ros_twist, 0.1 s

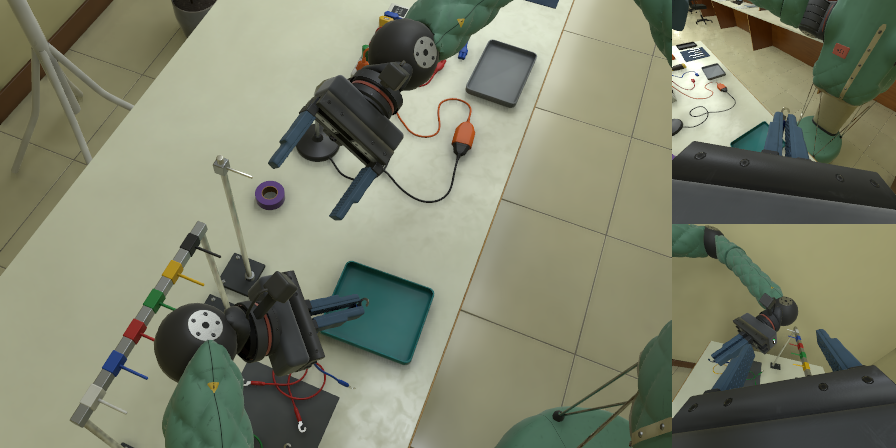R 688 -5 452, 27 94 -19, 79 -11 61, 87. L 613 72 318, -66 -62 -42, -61 77 -18, 6. Camera 527 398 1079, 16 -49 -86, -95 -31 0

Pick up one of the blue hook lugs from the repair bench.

right_twist: {linear: {x: -0.035, y: 0.050, z: -0.013}, angular: {x: 0.54, y: 0.18, z: -0.43}}
right_gripper: {position: 0.083}
left_twist: {linear: {x: 0.128, y: 0.045, z: 0.190}, angular: {x: -0.39, y: 0.32, z: 0.04}}
left_gripper: {position: 0.005}
